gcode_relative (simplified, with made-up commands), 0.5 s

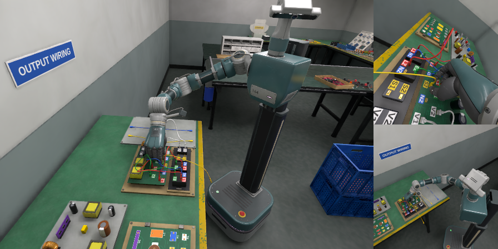R 619 -65 859, -4 13 -99, 74 67 6, 6, tips 15 33 124, 15 63 126, 6 44 75, -10 40 66, -21 39 59. Base. Camera 942 457 1425, -55 -64 -54, -78 62 5

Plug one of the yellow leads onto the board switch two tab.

G91 G1 X1.2 Y1.8 Z69.1 A0.0 B0.0 C0.0 S10.8
M100 (index) 0.4 -1.8 -1.0
